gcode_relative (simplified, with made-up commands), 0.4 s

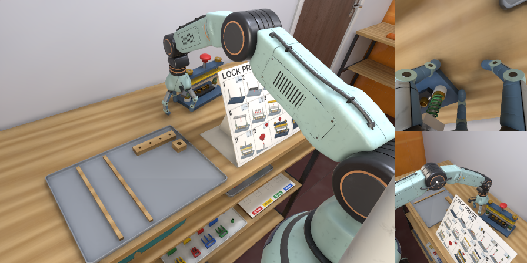R 664 -82 18, 1 -7 -100, 78 62 -3, 84, tips 0 -53 147, 44 26 147, -39 24 146. Base. Camera -29 428 612, 57 -52 -64, -61 -79 9

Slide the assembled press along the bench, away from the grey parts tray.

G91 G1 X1.7 Y5.1 Z0.2 A0.0 B0.0 C0.0 S97.2
M100 (index) 0.9 0.8 0.0
M100 (middle) -5.9 1.5 0.1
